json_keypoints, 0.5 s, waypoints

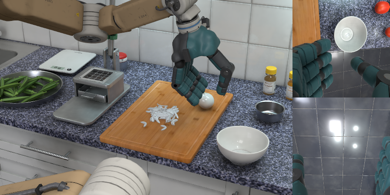R 662 -241 1107, 0 0 -100, 0 100 0, 156, tips 0 -96 181, 43 93 184, 14 93 184, -14 93 184, -43 93 184. L 535 512 1146, 27 15 -95, 96 1 28, 39, tips 0 34 180, 43 -31 183, 14 -31 183, -14 -31 183, -43 -31 183. Camera 881 -605 1719, -38 80 -46, 91 42 -2
{"right": {"points": [662.3, -240.6, 1227.3, 662.1, -329.2, 1107.6, 661.9, -152.8, 1107.1], "thumb": [0.0, -95.8, 180.6], "index": [42.7, 92.8, 183.7], "middle": [14.2, 92.8, 183.7], "ring": [-14.2, 92.8, 183.7], "little": [-42.7, 92.8, 183.7]}, "left": {"points": [502.3, 494.7, 1260.3, 563.2, 512.7, 1154.2, 506.4, 512.1, 1138.0], "thumb": [0.0, 34.0, 180.2], "index": [42.7, -30.9, 183.2], "middle": [14.2, -30.9, 183.2], "ring": [-14.2, -30.9, 183.2], "little": [-42.7, -30.9, 183.2]}}

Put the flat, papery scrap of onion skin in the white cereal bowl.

{"done": true}
